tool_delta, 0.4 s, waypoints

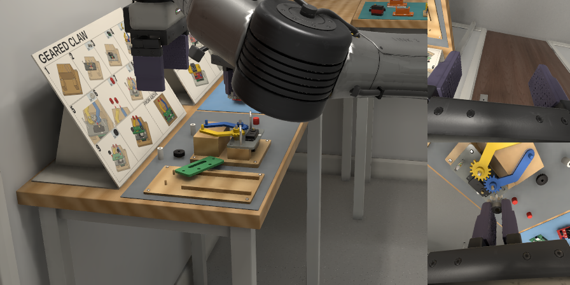R 29 466 1417, 0 100 1, -72 -1 69, 12. L -84 290 973, 0 100 0, -28 0 -96, 94. Camera 605, -2 38 92, 100 4 0

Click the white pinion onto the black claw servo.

R485464542501500574488 L500500500
